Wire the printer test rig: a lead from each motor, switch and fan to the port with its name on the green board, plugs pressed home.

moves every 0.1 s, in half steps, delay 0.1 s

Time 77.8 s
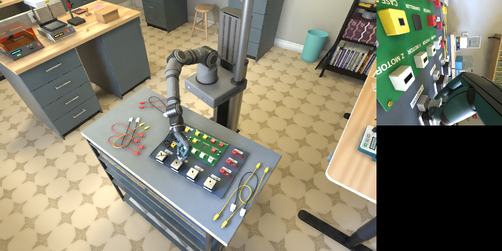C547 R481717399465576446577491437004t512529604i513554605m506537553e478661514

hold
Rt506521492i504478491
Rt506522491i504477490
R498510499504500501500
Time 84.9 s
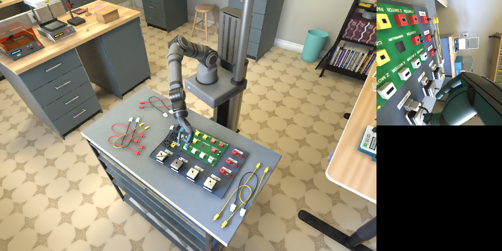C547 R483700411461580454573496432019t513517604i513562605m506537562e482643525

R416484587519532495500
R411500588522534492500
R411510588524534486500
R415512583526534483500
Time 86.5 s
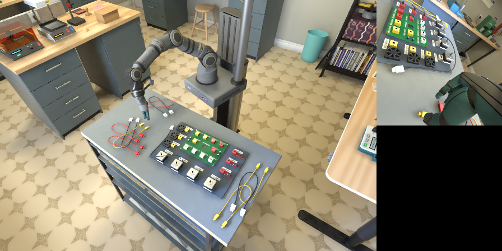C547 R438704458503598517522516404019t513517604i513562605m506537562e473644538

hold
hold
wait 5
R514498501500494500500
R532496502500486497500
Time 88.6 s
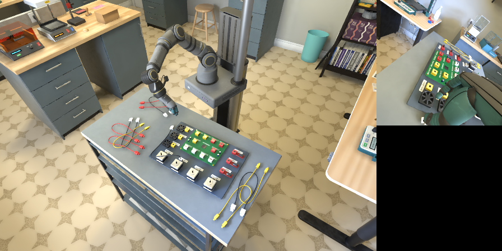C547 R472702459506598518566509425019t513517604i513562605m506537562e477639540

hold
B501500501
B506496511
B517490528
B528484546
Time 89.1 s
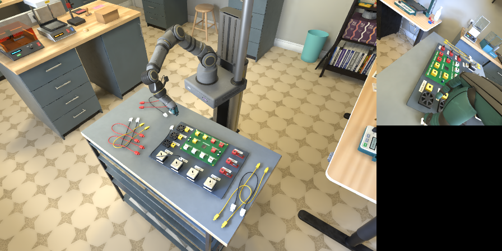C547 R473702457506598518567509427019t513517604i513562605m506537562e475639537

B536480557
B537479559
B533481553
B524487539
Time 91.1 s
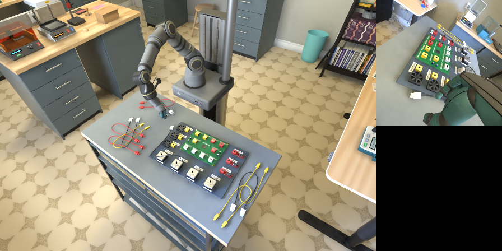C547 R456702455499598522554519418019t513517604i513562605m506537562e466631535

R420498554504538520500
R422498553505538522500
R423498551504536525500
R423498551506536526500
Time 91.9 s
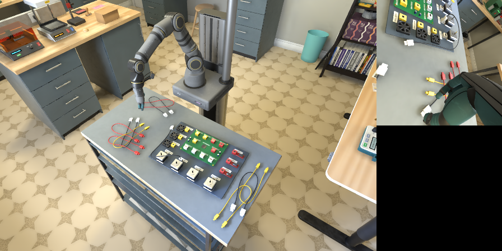C547 R428701474483593531505532406019t513517604i513562605m506537562e477624542

R459500528507518515500
R475500517505510509500
hold
hold
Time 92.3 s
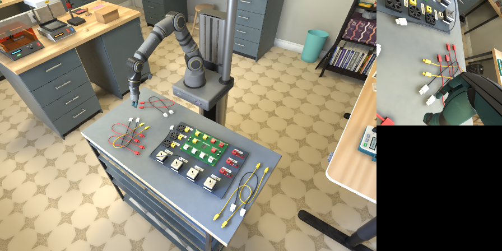C547 R421701479478590537493536407019t513517604i513562605m506537562e478623542

hold
B500501500
B500508500
B500521500
B500536500
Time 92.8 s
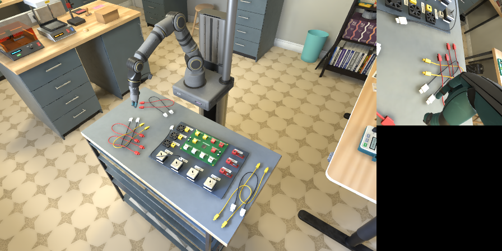C547 R421701479478590537493536407019t513517604i513562605m506537562e479623541

B500549500
B499558500
B499562500
B500563500
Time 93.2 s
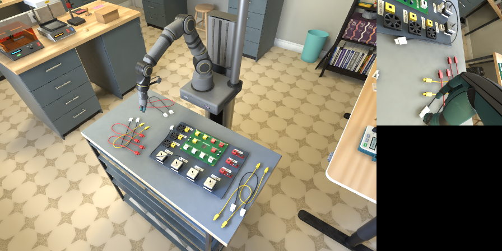C547 R438701465478590537493536407019t513517604i513562605m506537562e499623526

B500559500
B500551500
B499539500
B500525500
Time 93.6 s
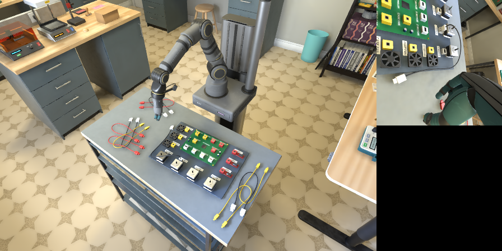C547 R455701452477590537493536407019t513517604i513562605m506537562e512623516

hold
hold
R496500501
hold
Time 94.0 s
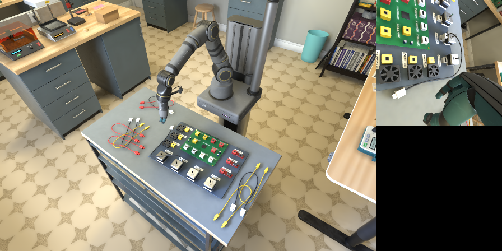C547 R459701449478590537493536407019t513517604i513562605m506537562e517623512

hold
hold
R499500498502506499500i500501500
R500502497504514499500
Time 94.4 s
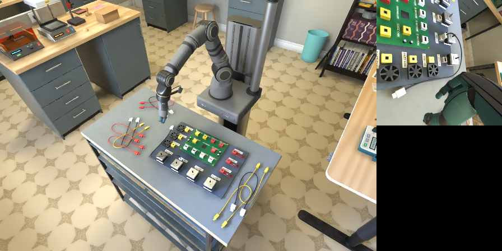C547 R459701448478590537493536407019t513517604i513562605m506537562e517623512

R499504493509526498500
R501504492512534496500
R501504489513542497500
R502506490514544499500
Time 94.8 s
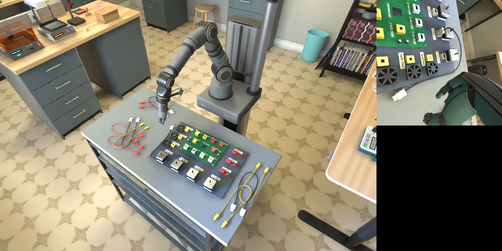C547 R459701448484589543481540410020t513517604i513562605m506537562e515624509

R501506489514544502500
R502506490515544503500
R501504492515544506500
R502504490513542507500
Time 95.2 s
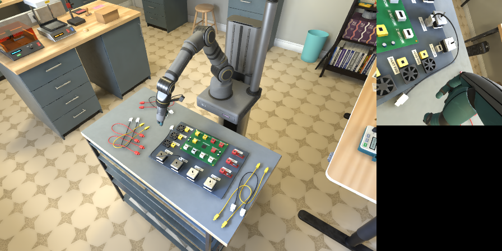C547 R460702446498585553458548423020t513517604i513562605m506537562e513627504

R501506492513542510500
R501506492513542510500
R502506493514542512500
R502504493514542514500
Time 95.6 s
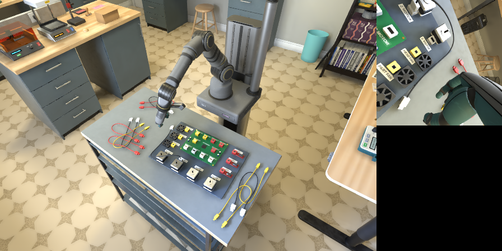C547 R461703445509580559438551441020t513517604i513562605m506537562e511629498

R502504493515540516500
R502504493514540517500
R502504493515538519500
R502504493515538522500
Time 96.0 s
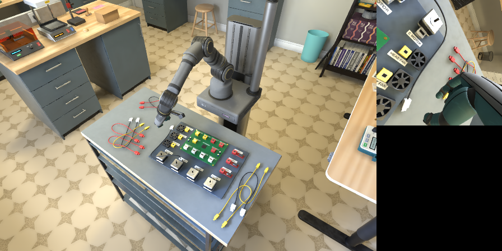C547 R462704444517576563421549463020t513517604i513562605m506537562e510633491

R502504493515536522500
R502506493514536524500
R502504493514534524500
R503506495514532527500
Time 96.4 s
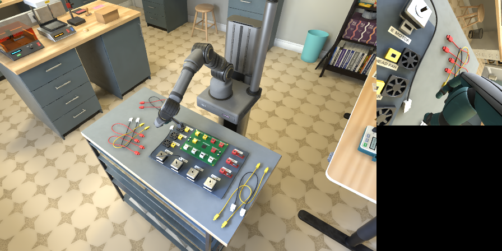C547 R463705442523572565408538490020t513517604i513562605m506537562e510639483

R505506493514532527500
R503510495514530530500
R503514495515530531500
R503520495514528533500
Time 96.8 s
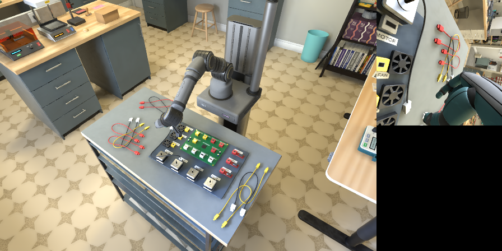C547 R463706441524571566403524509020t513517604i513562605m506537562e511643478

R504528499512524531500
R505536503510520525500
R505538509507512515500
R503536510503506507500
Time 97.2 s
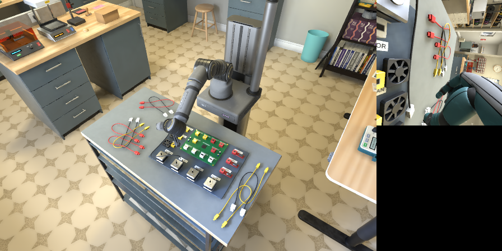C547 R464710441521570568403504525020t513517604i513562605m506537562e512650472

R502524509
hold
R500502503500500500500
hold
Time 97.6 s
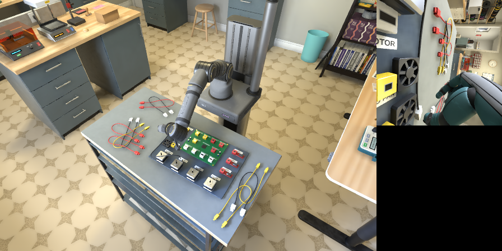C547 R465715442520570569404500528020t513517604i513562605m506537562e512652471

hold
R501502507
R504508515498498501500
R508516529497496500500e498474520
R512522537497496500500
R510526538497496500500
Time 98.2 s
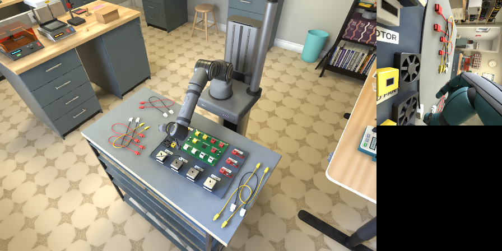C547 R466717446519570569404500527020t513517604i513562605m506537562e512648473

R508526529
R505526519
R503524510
R502520506t499497501
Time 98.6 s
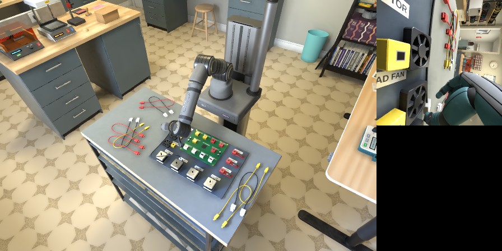C547 R467722450518571568403500525017t513520604i513562605m506537562e512646475

R503516503t500495501
Rt501493501
Rt502492501
Rt504490501
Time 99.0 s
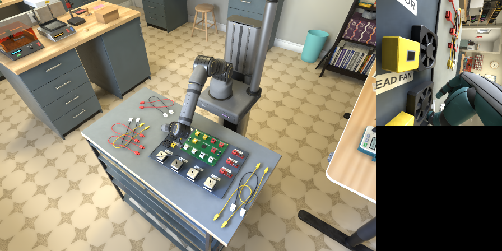C547 R467723450518571568403500526015t510522604i513562605m506537562e512647474

hold
Rt505489502
Rt504496502i500498500
Rt503501501i500495500
Rt503503501
Rt503503501i500495500
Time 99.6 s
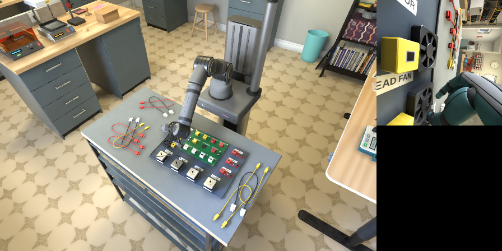C547 R467724450519571568403501526013t509522604i513560605m506537562e512647474

Rt504503501i500495500
Rt504503500i500495500
Rt505505500i500495500
Rt505505500i500499500
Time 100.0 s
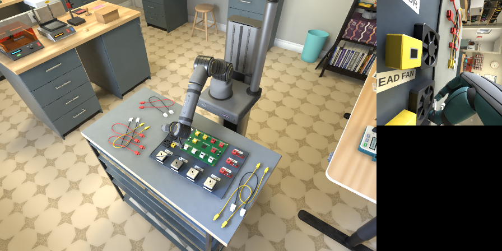C547 R467724450518571568403500526008t508525604i513555605m506537562e512647474

hold
Rt505506500
Rt505507500
Rt505504499i500497499
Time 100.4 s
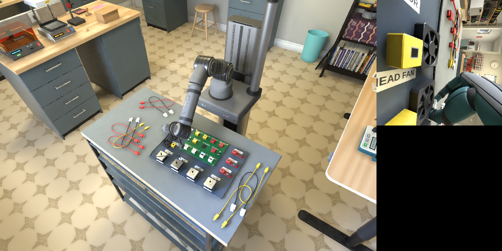C547 R467724451518571568403500526007t508526605i513555606m506537562e512647474

Rt506508498i501491498m500500499
Rt506513496i502486496m500500497
R497504503498500501500t506515495i502486495
R498496501t506516495m500500497
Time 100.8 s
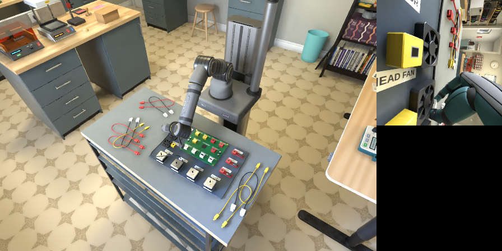C547 R467724451518571568403500526005t507527604i513553605m506537561e512647474

R500486500i502487496m500500497
R501466492
R505452483t504511497i501492498m500500497
R505448478t503507498i501494498
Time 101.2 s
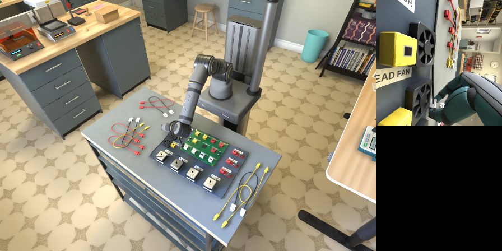C547 R467722450518571568403500526004t510528604i513553605m506537557e513645475

R505454478m500500497
R503470485t502507498
Rt501507498m500501499
R500496500
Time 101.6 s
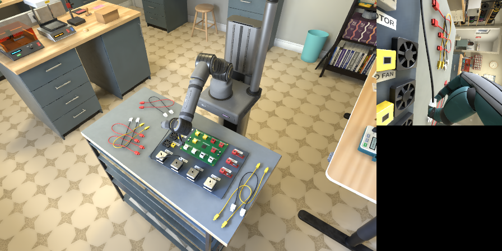C547 R468714447518571568403500526005t511527604i513554605m506537554e514644475

hold
hold
hold
Rt500508498
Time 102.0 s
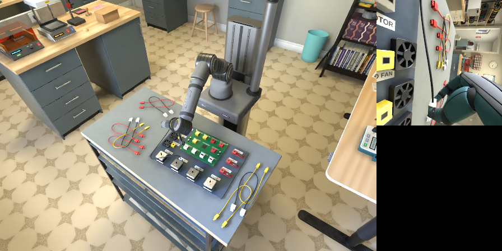C547 R468713447518571568403500526006t511527604i513554605m506538554e514644475

Re509500495
Re523500487
Re536500481
Re544502478
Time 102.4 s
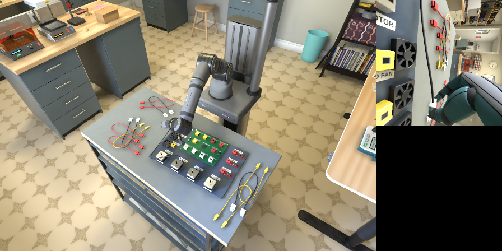C547 R468713447518571568403500526005t509528604i513554605m506538554e516644474

Re545506476
Re545508476
Re545512476
Re542512479
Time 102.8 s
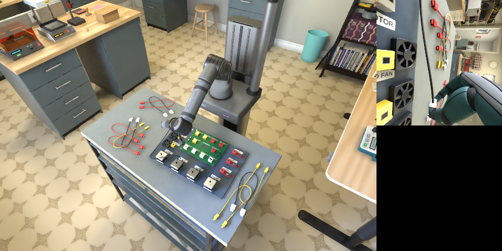C547 R469713447518571568403500526005t509528604i513554605m506538554e523645471

R499494498493498498500
R500486497487498493500
R502476496474496487500
R503470497468496482500
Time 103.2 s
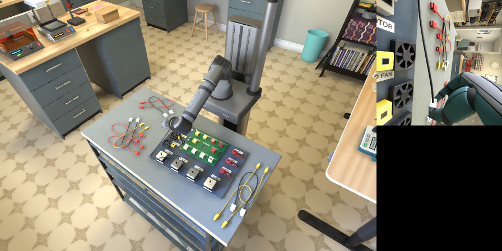C547 R469712446519573565403502525005t509528604i513554605m506538554e529645469

R505466496462498479500
R502464496461500477500
R503464495460502479500
R502466496460502479500
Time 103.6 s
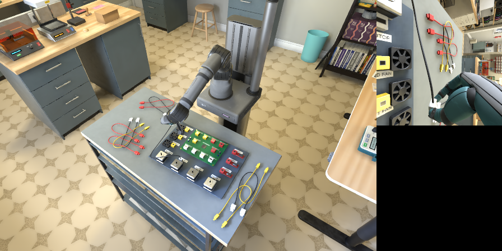C547 R470707445527583549404519521005t509528604i513554605m506538554e528636477

R503472495461502480500
R503478495459502481500
R505484493457504485500
R506490495456504487500
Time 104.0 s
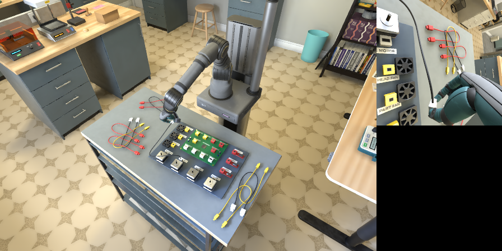C547 R471702443539589525408537515005t509528604i513554605m506538554e526628488

R505492493456506490500
R505494493456506490500
R505494493457508491500
R507496492457508491500
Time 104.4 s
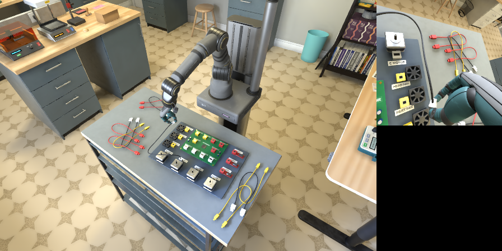C547 R472701441545589502411545508005t509528604i513554605m506538554e527625495

R508498494458510495500
R509500492456510497500
R509500492456512500500
R508500491456514500500
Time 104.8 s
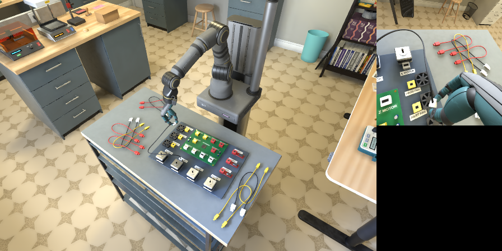C547 R474700439548585477413549500005t509528604i513554605m506538554e528622503

R510500490457516504500
R511500488458518505500
R514500489461520509500
R514500486460522511500
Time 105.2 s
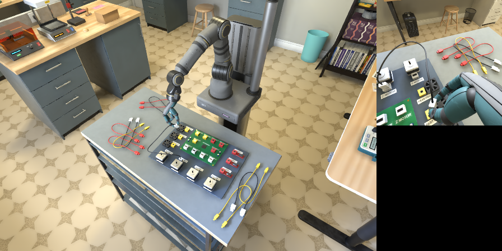C547 R476700435542574448412546495005t509528604i513554605m506538554e532619512

R517500483463524514500
R518500481467526516500
R519502482474528521500
R519500479478530523500
